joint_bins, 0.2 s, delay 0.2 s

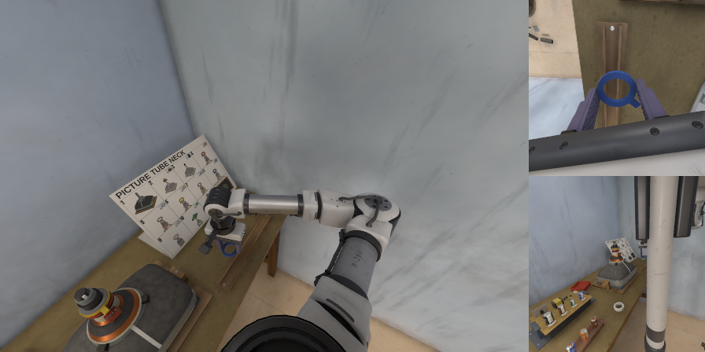R joints 31 85 -97 130 -99 88 -82, 544 204 130, 0 0 -100, -1 100 0, 52. Torso joints 668. Base. Head 13 41. Camera 252 19 727, 73 17 -66, 23 -97 0

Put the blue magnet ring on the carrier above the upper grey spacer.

122 131 138 132 136 132 166 98 128 128 128 128 128 128
